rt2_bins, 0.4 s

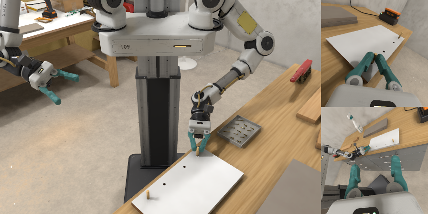R 398 -257 253, 31 87 -38, 85 -44 -31, 72. L 423 124 43, 95 -17 -25, -18 -98 0, 5. Camera 1029 -1 652, -80 1 -59, 1 100 -1

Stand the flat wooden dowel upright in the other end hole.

0 128 128 128 128 128 128 0 128 129 126 128 128 128 255
